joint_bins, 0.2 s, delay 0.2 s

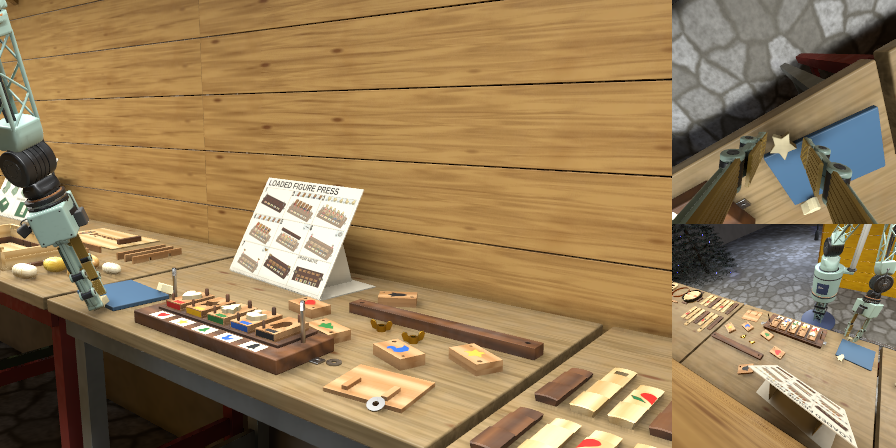R joints -34 43 116 -72 14 -39, 716 374 882, 36 -3 -93, 57 80 19, 56. Torso joints 146. Base. Camera -4 -1063 1306, 73 66 -17, 67 -74 -1

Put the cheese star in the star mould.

128 128 128 128 128 128 58 128 128 128 128
